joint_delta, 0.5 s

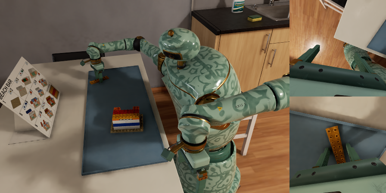R joints 116 83 -92 85 -126 111 -50, 515 -563 21, 0 0 -100, 28 -96 0, 52. L joints 52 141 -23 126 163 -94 35, 352 433 194, 0 0 -100, 0 -100 0, 110. Torso joints 98. Base. Camera 590 838 792, -22 -80 -56, -95 29 -5

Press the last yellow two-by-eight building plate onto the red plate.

R508499504498492519490460 B500500500
